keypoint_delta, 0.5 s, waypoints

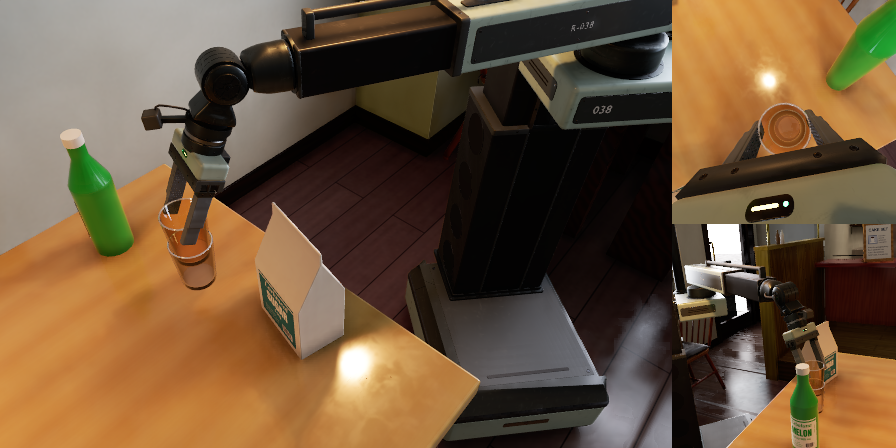R -252 622 635, -36 91 -22, -53 -1 85, 71. Camera 770, 0 70 71, 100 0 0

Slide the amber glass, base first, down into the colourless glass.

R500501500521499467480499533
